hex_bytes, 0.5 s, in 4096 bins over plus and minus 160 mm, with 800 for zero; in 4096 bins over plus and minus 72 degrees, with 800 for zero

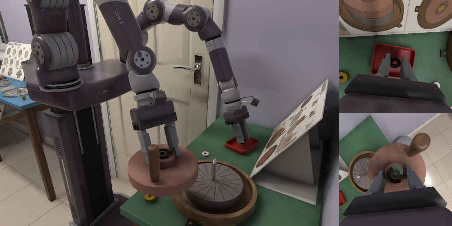R -21 317 467, 21 92 -33, -85 1 -53, 56. L 286 475 810, 29 90 -32, -74 0 -67, 29. Base. Camera 515, -1 41 91, 100 1 0

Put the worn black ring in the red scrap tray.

8008008008008008008327BA806899800806801885800800800
